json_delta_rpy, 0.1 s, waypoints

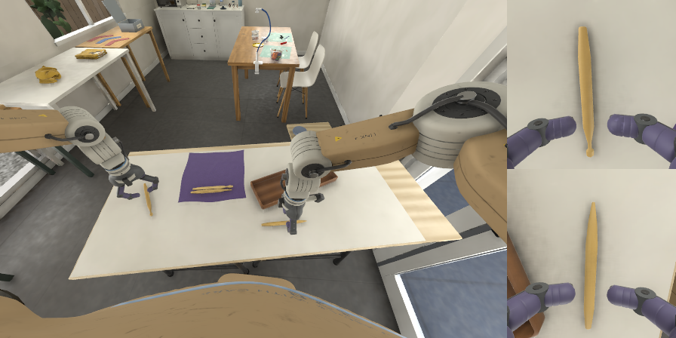R 333 -79 42, 0 0 -100, -98 -18 0, 26, tips 0 -22 130, 0 21 130. L 381 437 40, 0 -1 -100, 57 -82 0, 26, tips 0 22 130, 0 -21 130. Base. Camera 92 9 597, 62 6 -78, 9 -100 0

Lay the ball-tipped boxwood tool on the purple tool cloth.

{"right": {"position": {"x": -0.6, "y": 6.0, "z": -36.0}, "rotation": {"roll": 0.0, "pitch": 0.0, "yaw": -0.5}, "grip": 0.22, "thumb": {"thumb_x": 0.0, "thumb_y": -0.9, "thumb_z": 0.0}, "index": {"index_x": 0.0, "index_y": 0.4, "index_z": -0.1}}, "left": {"position": {"x": -0.6, "y": 6.0, "z": -36.0}, "rotation": {"roll": 0.2, "pitch": 0.0, "yaw": 0.5}, "thumb": {"thumb_x": 0.0, "thumb_y": -0.1, "thumb_z": 0.0}, "index": {"index_x": 0.0, "index_y": -0.1, "index_z": -0.1}}, "base": {"forward": 0.1, "left": -0.6, "turn_left": -0.1}}
